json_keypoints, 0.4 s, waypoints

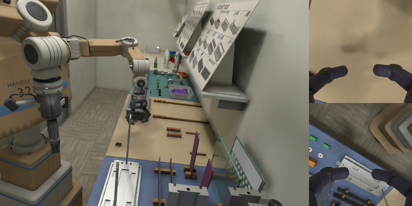R 345 -238 281, 1 -1 -100, -71 70 -1, 33, tips 0 -25 130, 0 24 131. L 396 317 67, 6 0 -100, 71 70 5, 37, tips 0 27 130, 0 -27 131. Base. Camera 680 -611 627, -20 89 -40, 95 27 12
{"right": {"points": [344.6, -237.2, 401.1, 363.9, -256.5, 281.4, 326.6, -219.4, 280.9], "thumb": [0.0, -25.1, 130.5], "index": [0.0, 24.1, 130.8]}, "left": {"points": [388.4, 317.3, 187.2, 416.3, 337.3, 68.8, 375.7, 297.4, 66.2], "thumb": [0.0, 26.8, 130.2], "index": [0.0, -26.7, 130.9]}, "base": [0.0, 0.0, 0.000]}

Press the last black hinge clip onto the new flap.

{"right": {"points": [344.5, -237.8, 400.9, 363.8, -257.1, 281.2, 326.5, -220.0, 280.7], "thumb": [0.0, -24.8, 130.6], "index": [0.0, 23.7, 130.8]}, "left": {"points": [357.1, 230.9, 171.7, 385.8, 236.6, 51.9, 331.8, 219.5, 51.6], "thumb": [0.0, 26.9, 130.2], "index": [0.0, -26.8, 130.8]}}
